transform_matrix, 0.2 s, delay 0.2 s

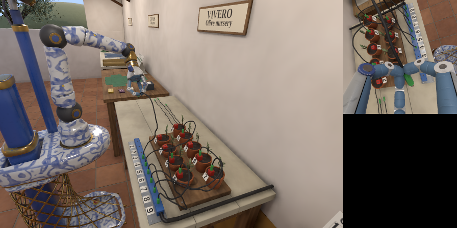R 399 -103 357, 6 -61 -79, -57 63 -53, 1, tips 0 -1 131, 12 9 131, -9 5 130. Base. Camera 143 -928 680, 41 79 -45, 89 -45 3
matrix: -0.822 -0.567 0.057 0.399 -0.480 0.634 -0.607 -0.103 0.308 -0.526 -0.793 0.357; gripper: 0.001; thumb: 0.000 -0.001 0.131; index: 0.012 0.009 0.131; middle: -0.009 0.005 0.130
base: 0.000 0.000 0.000

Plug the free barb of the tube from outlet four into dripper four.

matrix: -0.788 -0.600 0.141 0.430 -0.491 0.472 -0.732 -0.198 0.372 -0.646 -0.667 0.335; gripper: 0.000; thumb: 0.000 0.009 0.123; index: -0.001 -0.001 0.121; middle: 0.002 -0.001 0.121
